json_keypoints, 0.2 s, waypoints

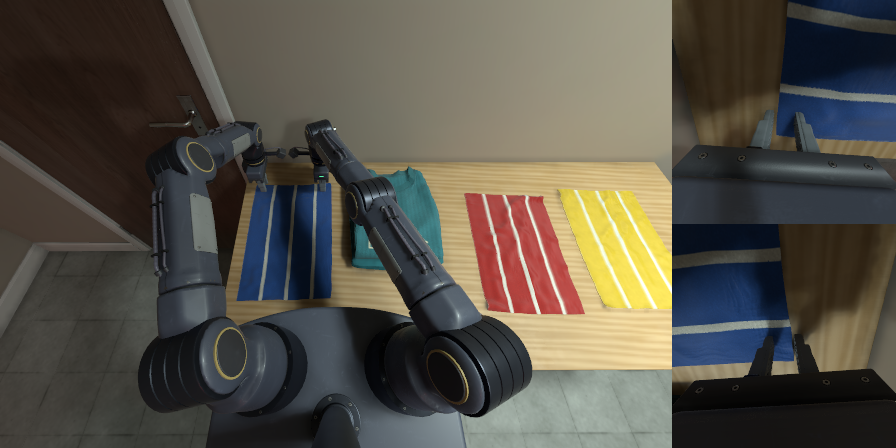R 644 46 813, -4 0 -100, 100 0 -4, 26. L 642 256 813, -4 0 -100, -100 0 4, 26. Base. Head 0 60. Camera 40 1 1591, 49 0 -87, 0 -100 0
{"right": {"points": [648.7, 46.4, 932.8, 620.7, 46.3, 813.9, 666.9, 46.4, 812.0]}, "left": {"points": [647.1, 255.6, 932.9, 619.0, 255.7, 814.0, 664.9, 255.8, 812.0]}, "base": [0.0, 0.0, 0.000], "head": [-0.002, 1.052]}

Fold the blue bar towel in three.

{"right": {"points": [647.9, 45.9, 930.1, 619.5, 45.6, 811.4, 663.5, 45.7, 809.1]}, "left": {"points": [646.4, 255.3, 930.1, 617.6, 255.4, 811.6, 661.3, 255.5, 809.1]}, "base": [0.2, 0.0, 0.000], "head": [0.000, 1.052]}
